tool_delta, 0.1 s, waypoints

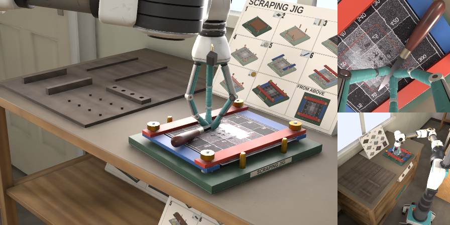R 89 458 1123, -1 100 -3, -84 1 55, 5, tips 0 -13 199, 2 4 198, -7 4 198. Base. Camera 508, 0 36 93, 100 0 0

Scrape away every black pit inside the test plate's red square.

R499502504499500499495t500507498i495494498m505498499 B500500500
